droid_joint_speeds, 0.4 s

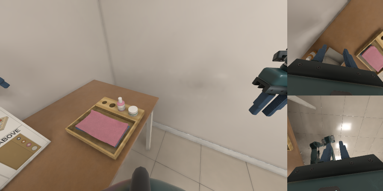R joints 131 81 -102 121 -69 110 -126, 321 -352 284, 0 1 -100, -18 -98 -1, 26. L joints 110 62 -95 42 91 -92 -17, 513 622 266, 24 1 -97, 6 -100 1, 54. Torso joints 343. Base. Camera 116 -2 504, 79 -2 -61, -2 -100 0

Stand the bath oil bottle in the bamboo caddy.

[0.00, 0.00, 0.00, 0.00, 0.00, 0.00, 0.00, 0.76, -0.04, 0.35, 0.07, 0.04, -0.05, 0.04, -0.32, 0.51, 0.000, 0.000, 0.000, 0.000]
